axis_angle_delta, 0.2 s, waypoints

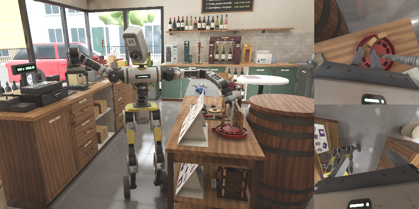R 303 -453 376, 0 0 -100, 0 -100 0, 110. L 439 617 153, 41 32 -85, 61 -79 0, 24. Base. Camera 1791 -193 645, -94 17 -28, 18 98 -2

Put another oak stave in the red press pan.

right position: 0.0 0.0 0.0
left position: 0.0 0.0 0.0; gripper: 2.5
base: 0.0 0.0 0.0
